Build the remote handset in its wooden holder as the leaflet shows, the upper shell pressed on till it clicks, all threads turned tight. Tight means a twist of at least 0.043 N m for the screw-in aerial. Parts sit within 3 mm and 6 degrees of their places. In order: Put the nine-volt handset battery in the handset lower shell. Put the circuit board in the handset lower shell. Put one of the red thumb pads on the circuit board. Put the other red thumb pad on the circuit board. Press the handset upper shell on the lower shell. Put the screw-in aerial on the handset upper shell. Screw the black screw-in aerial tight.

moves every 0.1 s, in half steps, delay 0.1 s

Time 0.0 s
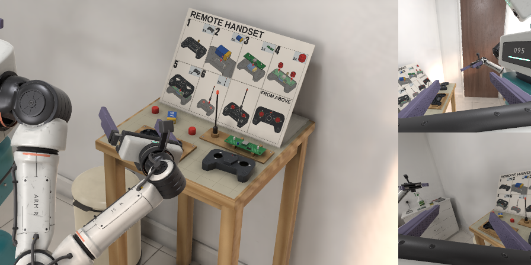C533 R467700566465507594587538530128e431725466 L372674618589507454455489411128e277709596

hold
B501500497
B502500490
B505500481
B507500471
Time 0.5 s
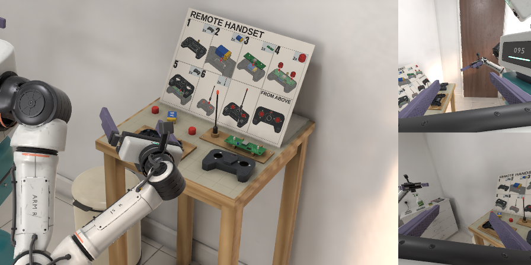C533 R468700564467507594588538528128e431725465 L374674619588507452453489412128e279709597

L502500501 B510500461
R501500498 B512499452
B514499445
L503500499 B515499438
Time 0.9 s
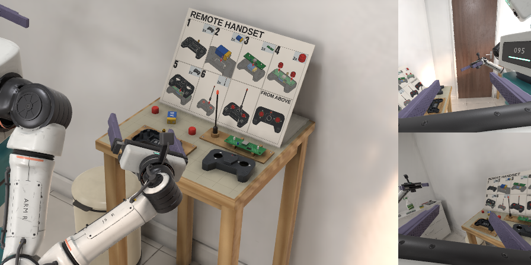C533 R475700556479507598591538516128e426725463 L389674622581507442442489419128e289709611

B516499432
B517499428
B519499424
R500500500 B519499421
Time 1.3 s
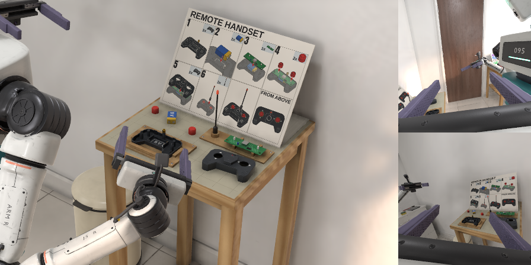C533 R483700539500507600592538497128e416725459 L413674622567507426427489433128e312709632

B520498420
B520498420
L501500498500500500500 B519499421
B518499424
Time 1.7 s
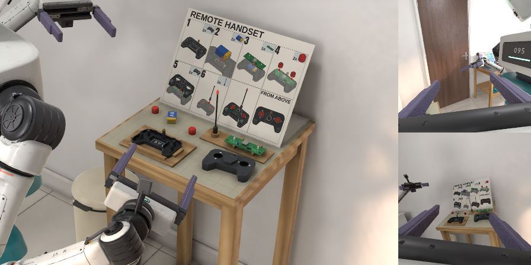C533 R488700519524507597589538475128e404725457 L440674616547507412412489453128e345709650

B517499428
B517499433
B515499438
L499500502 B513499445
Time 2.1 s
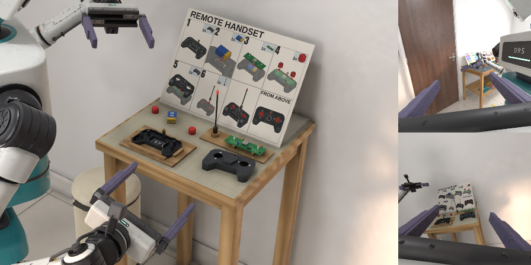C533 R488700501545507589581538456128e392725458 L462674606526507404404489473128e378709659

L499500502 B511499453
B510500461
B508500470
R501500503 B505500480
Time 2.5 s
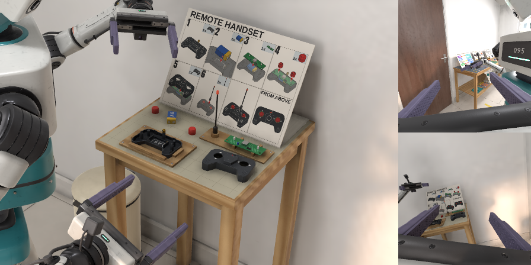C533 R486700489556507582575538446128e385725460 L475675597513507401402489486128e400709661

B502500491
L497500501
hold
hold
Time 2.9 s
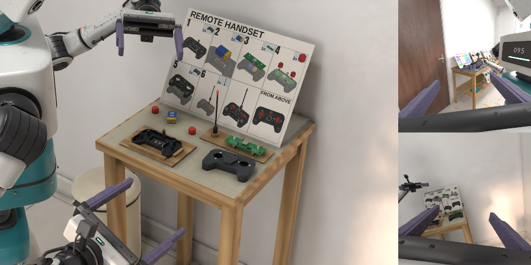C533 R486700487558507581573538444128e383725461 L477675595511507401401489489128e406709661

hold
L501512510502498501460
L502524526504492501460
L506540542510480499460
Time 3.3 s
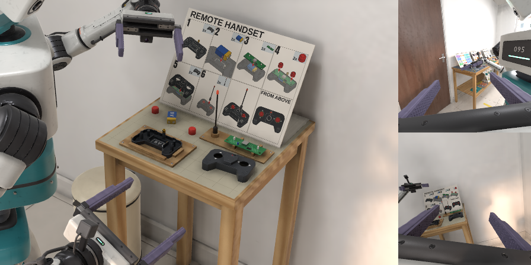C533 R486700487558507581573538444128e383725461 L477676597512508401402489487128e405709661

L507554555516470501460
L506564564519462503466
L508568568521458504500
L509568570523458505500
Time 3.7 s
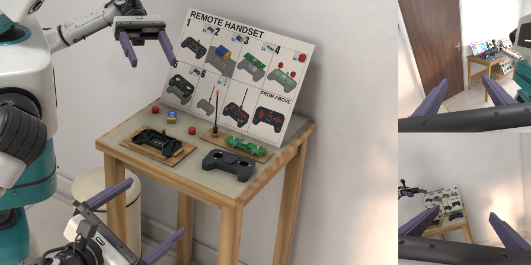C533 R486700487558507581573538444128e383725461 L478688609535520409408490462075e390709666

L509568570522458507500
L509570570519458510500
L509570570518458512500
L509570570520458513500e440476501
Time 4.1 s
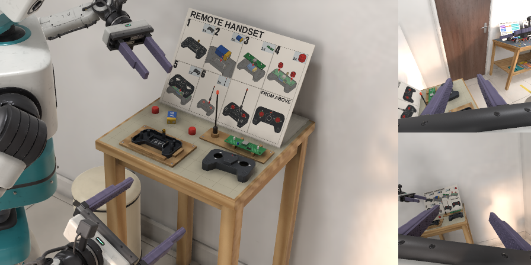C533 R486700487558507581573538444128e383725461 L480704625560536428425493434064e371704668

L507570569519458515500
L507570569516458515500
L507570569515458517500
L510572569512456518500
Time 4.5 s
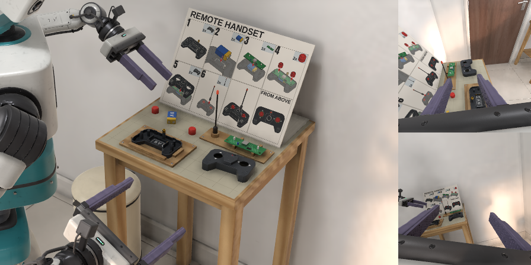C533 R486700487558507581573538444128e383725461 L482719640574551456451496413064e359699668

L508572568511456519500
L509572566510458521500e512500503
L510570562508460520500e522526495
L510566550506466516500
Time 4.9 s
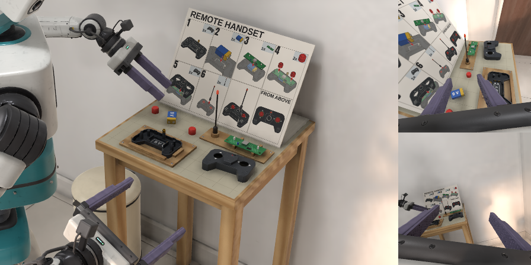C533 R486700487558507581573538444128e383725461 L484735654575565484480498402064e358695670

L511556538504474512500
L509540523502484508500
L507528507
L504514501502498501500
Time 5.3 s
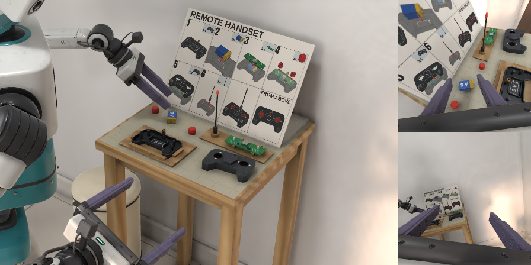C533 R486700487558507581573538444128e383725461 L486746661571571497497500400064e363703667

L502504501
hold
hold
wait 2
L506514499
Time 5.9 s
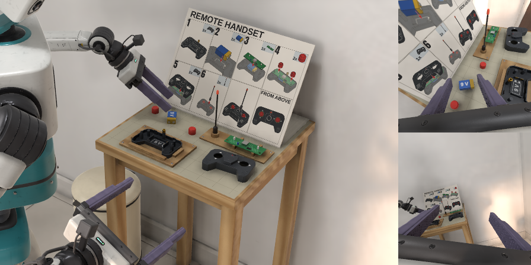C533 R486700487558507581573538444128e383725461 L486747661571571498497500400064e364704667

L511528498500502500500
L514534497
L513534499
L510528499
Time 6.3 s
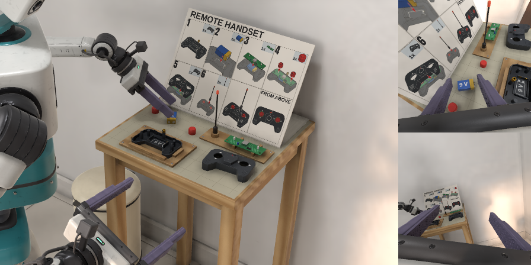C533 R486700487558507581573538444128e383725461 L489753661571571497496500400064e365707665

L507518500
L503510499
hold
L500500500
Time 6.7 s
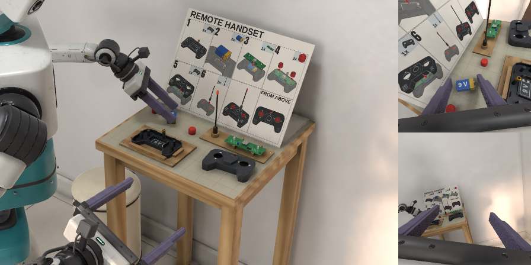C533 R486700487558507581573538444128e383725461 L490756661571571498496500400064e367710664

hold
L500500500500500500460
L500500500500500500460
L500500500500500500460
hold
L500500500500500500460
L500500500500500500490
L500498500500500500490
L500486500500498500490
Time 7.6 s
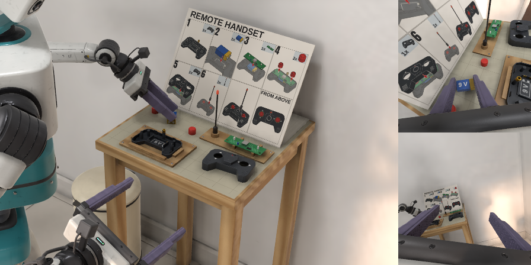C533 R486700487558507581573538444128e383725461 L490756661571571498496500400044e367710664

L499472494500492500500
L494458480499476502500
L491448463499460502500
L488446449500446500500
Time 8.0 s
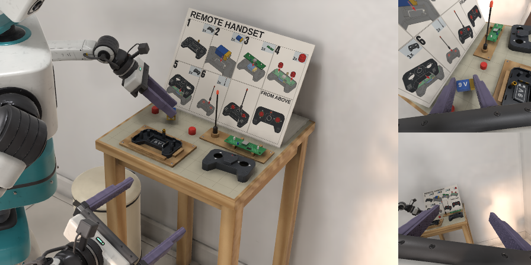C533 R486700487558507581573538444128e383725461 L489751659570571503504500400044e368711663

L487450439500442500500e568554458
L491462444501456498500e574482522
L493482460500472500500e568418576
L489498476497480501500e562400577
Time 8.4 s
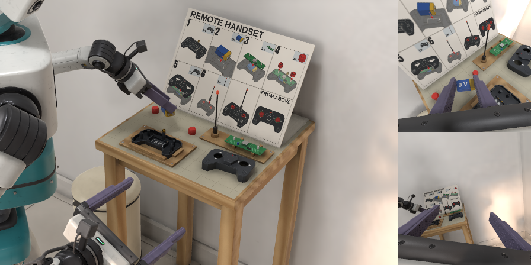C533 R486700487558507581573538444128e383724461 L487740646565571529541500409044e380718659

L487500480497480501500e562416551
L487500480499480502500e565442526
L489500476501480503500e569468505
L487510458498468503500e600488479
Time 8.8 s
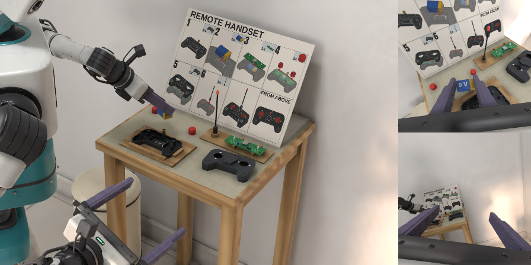C533 R486700487558507581573538444128e383725461 L485740641560570539555500416044e394701670

L482520440499452502500e632510445
L485530442502452501500e619520432
L490538453499462502500e603478448
L492536476499476502500e575452477
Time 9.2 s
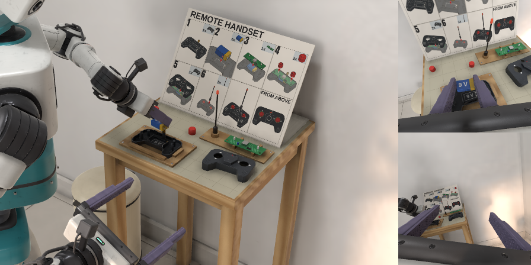C533 R486700487558507581573538444128e383725461 L482743631545571554577500436044e417701661

L496526495500490500500e535466494
L496518499e507488500
hold
hold
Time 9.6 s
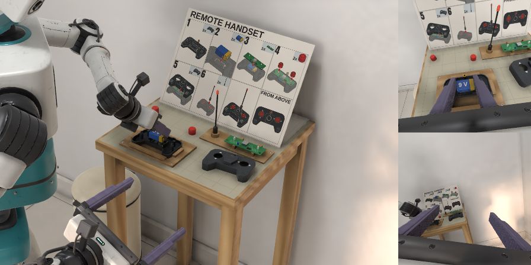C533 R486700487558507581573538444128e383725461 L480749628539571559583500444044e427695658

hold
L501502498
L503504499500498500500e508492498
L503508499e511488498
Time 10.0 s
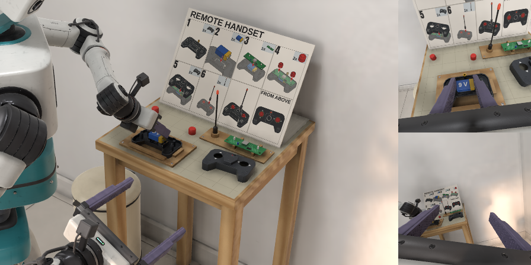C533 R486700487558507581573538444128e383725461 L480750628539571559583500445044e427695658

L500512500e508490498
L498514499e506492499
L500510500e506492499
L500508500e507490500
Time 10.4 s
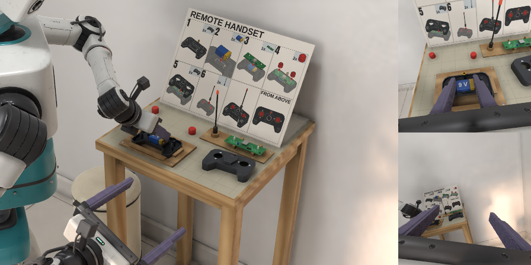C533 R486700487558507581573538444128e383725461 L481752628539571559584500445044e429692657

L500506500e507490500
Le506492499
hold
hold
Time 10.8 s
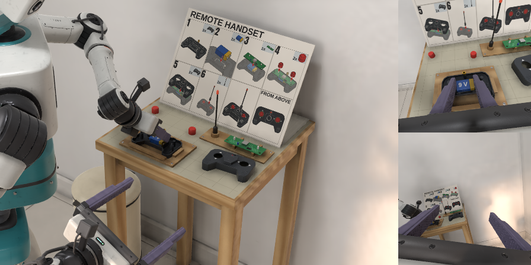C533 R486700487558507581573538444128e383725461 L481753628539571559584500445044e430690657

L500502500500500500510
hold
hold
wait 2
L500500500
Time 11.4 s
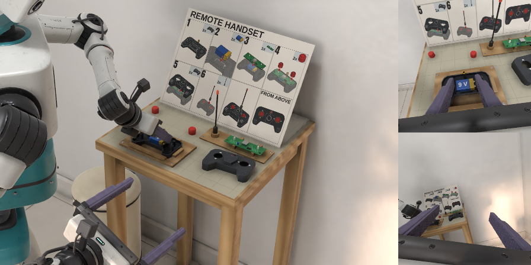C533 R486700487558507581573538444128e383725461 L481754628539571559584500445054e430690657

L499490497
L501476496e513474499
L518464490e530448494
L548460486e544438481
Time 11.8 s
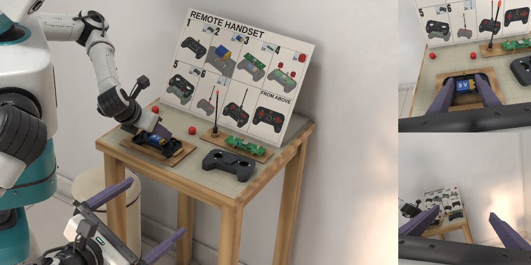C533 R486700487558507581573538444128e383725461 L481750627539571559584500445054e431688657

L575464485500500500540e550436468
L588474486499500502540e551430459
L597482487499500502540e547438454
L600486489498500499540e538466453
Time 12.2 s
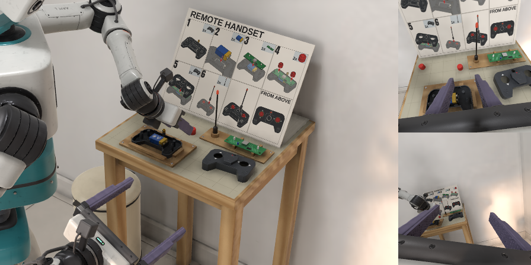C533 R486700487558507581573538444128e383725461 L498743624538571559584501445054e442674651

L600490489498500499540
L600492489498502499540
L599498491500502500534
L598504493
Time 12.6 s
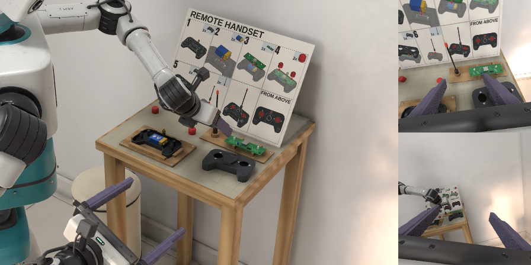C533 R486700487558507581573538444128e383724461 L520741622538571559584501446104e450670640

L587512495499502497500
L571518501
L548524503
L526524505
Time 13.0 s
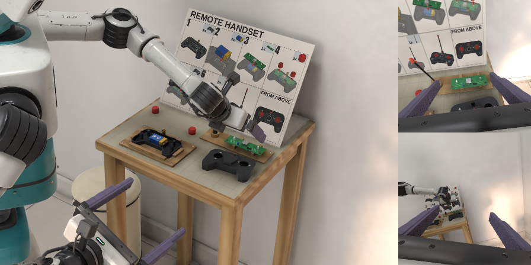C533 R486700487558507581573538444128e383724461 L537744622538571559584500446128e455673627

L510520507
hold
hold
hold
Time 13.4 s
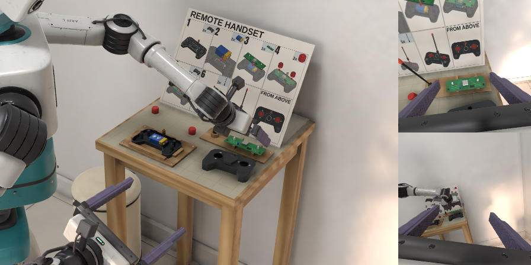C533 R486700487558507581573538444128e383724461 L539747623538571559584500445128e455676625

L502514504
L504528508500502500500
L507536512
L507534512
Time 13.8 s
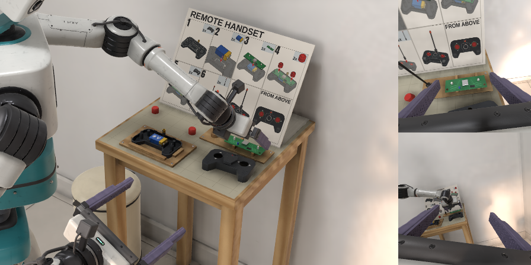C533 R486700487558507581573538444128e383724461 L540751624539571559583500445128e455677624

L506526509
L504518505
L501508503
hold
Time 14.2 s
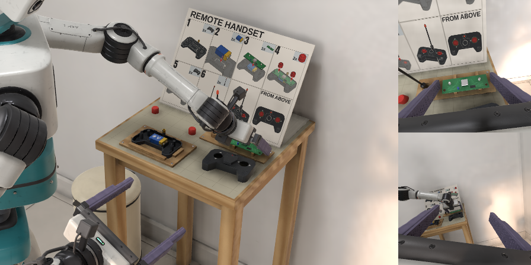C533 R486700487558507581573538444128e383724461 L541756625539571559583500445128e455681623

hold
L502500501500500500460
L502500501500500500460
L500500500500500500460
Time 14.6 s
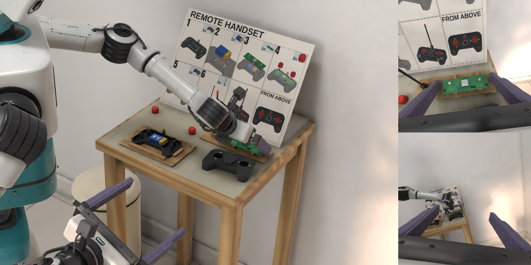C533 R486700487558507581573538444128e383724461 L541756626539571559583500445128e455681623

L498500499500500500460
L500500500500500500490
L500500500500500500490
L498492499500500500490
L496476499
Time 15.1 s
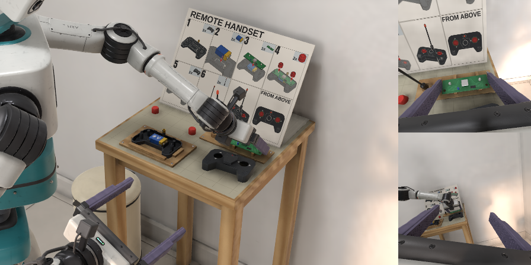C533 R486700487558507581573538444128e383724461 L541756626539571559583500445115e455681623

L475464498
L443462492
L419466488
L407474489e479470558
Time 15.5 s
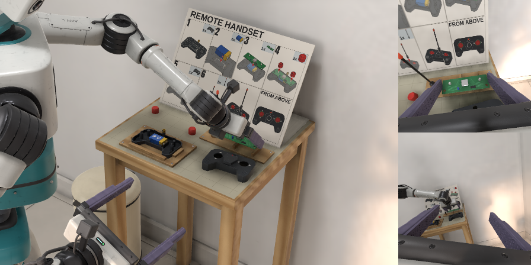C533 R486700487558507581573538444128e383724461 L535750624540571558583499444115e453676630

L399480493
L394484497
L394488502
L395492507
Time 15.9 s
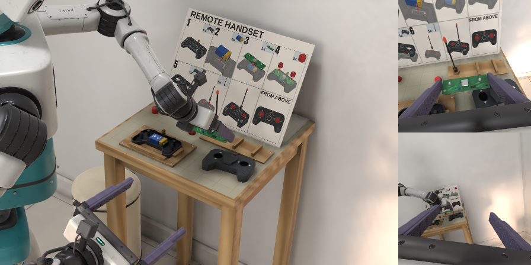C533 R486700487558507581573538444128e383725461 L514745622540571558583499444115e448671643

L396496513e472492539
L399500520e476476532
L411510523e479480529
L428522522e480500523
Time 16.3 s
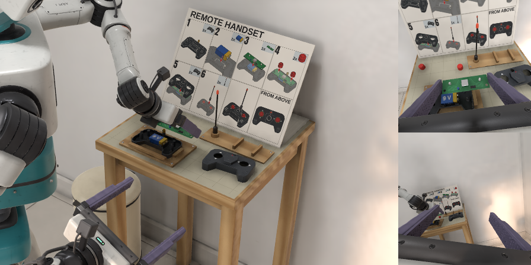C533 R486700487558507581573538444128e383724461 L491743625540571558583499444115e442669652

L454528515
L478530507
L493522503
L498510499
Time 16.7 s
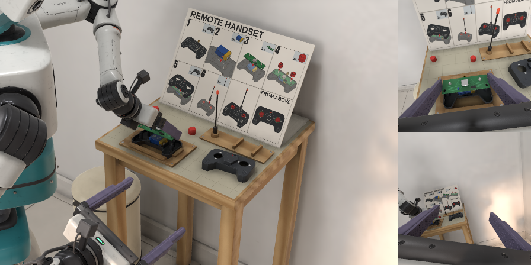C533 R486700487558507581573538444128e383725461 L481748628539571559583500444115e438670655

hold
hold
L503502499
L506504499
L504508498
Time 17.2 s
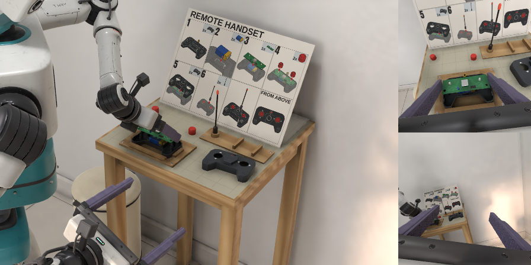C533 R486700487558507581573538444128e383725461 L481750628539571559583500445115e439671655

L501512498
L500512500
L500512500
L500510500
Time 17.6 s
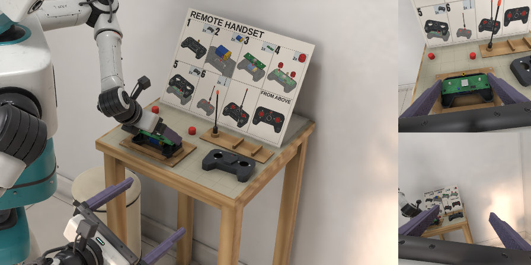C533 R486700487558507581573538444128e383725461 L481752628539571559583500445115e439672654

L500506500
hold
hold
L500502500500500500511
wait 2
